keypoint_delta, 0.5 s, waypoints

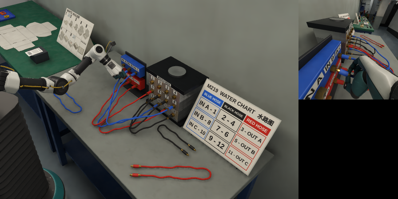R -147 1014 1460, 41 86 30, 59 0 -80, 0, tips 17 36 106, 19 55 108, 7 45 63, -10 43 56, -22 42 51. Base. Camera 2010, 1 64 77, 100 -1 0

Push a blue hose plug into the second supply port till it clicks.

R504497504497501504503501496t503519489i504483489m500500500r500500500l501499501 B500500500
